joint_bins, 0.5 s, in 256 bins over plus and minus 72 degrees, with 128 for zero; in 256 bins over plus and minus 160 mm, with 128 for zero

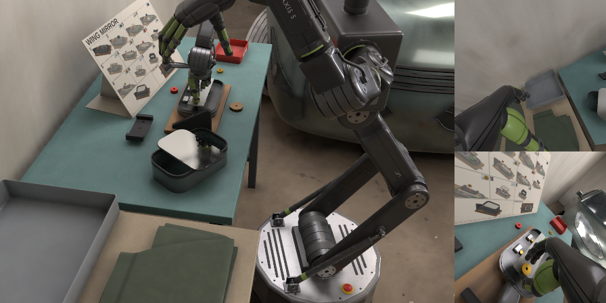R joints 102 17 -121 96 -91 97 -16, 458 -154 908, 0 0 -100, 2 -100 0, 31, tips 15 24 124, 24 69 126, 6 69 125, -10 40 66, -21 39 59. L joints 126 54 -68 74 84 -110 19, 459 382 1353, 0 0 -100, -100 0 0, 96, tips 15 12 123, 21 -106 124, 4 -106 125, -13 -107 122, -28 -104 102. Torso joints 425. Base. Camera 480 1217 1791, -7 -77 -63, -100 9 1

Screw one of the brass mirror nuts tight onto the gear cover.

134 153 117 168 66 91 62 82 128 128 128 128 128 128 128 128 128 128 128 128 128 128 128 127 129 128 129 128 128 128 255 128 128 128 128 128 128 128 128 128 128 128 128 128 128 128 130 128 128 128
